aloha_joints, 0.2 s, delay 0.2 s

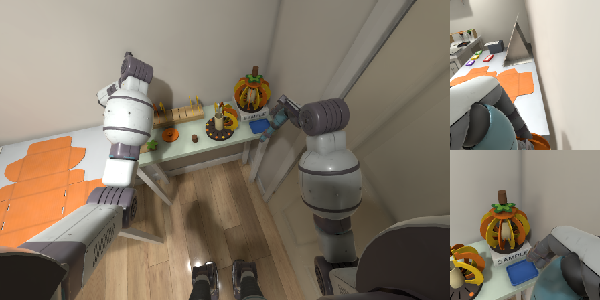R joints 10 13 1 133 15 -93 49, 537 -196 211, 12 46 -88, 88 -46 -12, 119, tips 21 -14 152, 30 130 154, 6 130 155. L joints 38 12 -9 87 -33 -113 111, 719 419 158, 30 22 -93, 44 -90 -7, 0, tips 21 -49 152, 25 -66 155, 9 -54 84. Torso joints 554. Base. Camera 115 -5 758, 51 -3 -86, -6 -100 0
[0.668, 0.217, -0.149, 1.516, -0.583, -1.969, 1.931, 0.00, 0.021, -0.049, 0.152, 0.025, -0.066, 0.155, 0.009, -0.054, 0.084, 0.179, 0.225, 0.010, 2.327, 0.268, -1.620, 0.859, 1.00, 0.021, -0.014, 0.152, 0.030, 0.130, 0.154, 0.006, 0.130, 0.155, 0.554, 0.000, 0.000, 0.000]

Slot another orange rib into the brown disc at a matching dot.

[0.675, 0.217, -0.150, 1.526, -0.585, -1.984, 1.919, 0.00, 0.024, -0.063, 0.147, 0.028, -0.051, 0.148, 0.009, -0.054, 0.079, 0.180, 0.225, 0.010, 2.328, 0.268, -1.620, 0.859, 1.00, 0.021, -0.014, 0.152, 0.030, 0.130, 0.154, 0.006, 0.130, 0.155, 0.554, 0.000, 0.000, 0.000]
